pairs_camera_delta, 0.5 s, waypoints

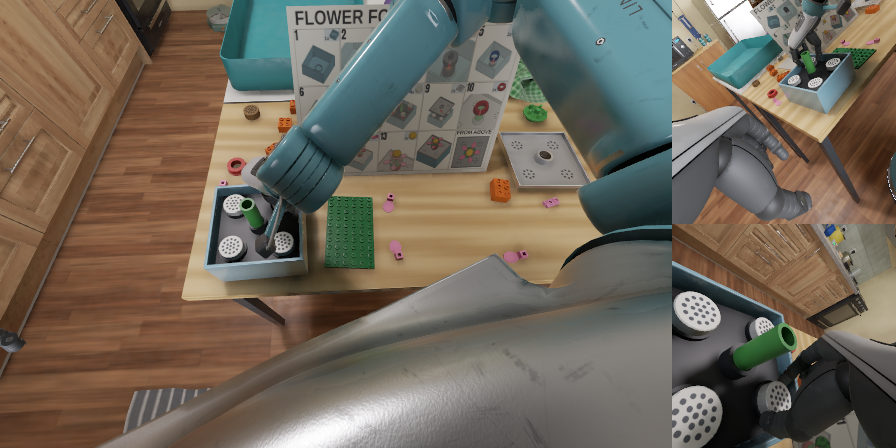R -102 -45 481, 12 30 95, -77 -58 28, 21, tips 15 22 124, 15 70 125, 6 45 63. L -378 161 284, 18 51 84, -29 85 -45, 28, tips 15 -17 124, 15 -77 126, 7 -43 74. Base. Camera 488, 0 -46 -89

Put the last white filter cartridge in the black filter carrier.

R: position x=+0 y=+1 z=+2 grip=-2 thumb thumb_x=+0 thumb_y=-1 thumb_z=+0 index index_x=+0 index_y=+1 index_z=+0 middle middle_x=+0 middle_y=+0 middle_z=+0 | L: thumb thumb_x=-1 thumb_y=+0 thumb_z=+0 middle middle_x=+0 middle_y=+0 middle_z=+0
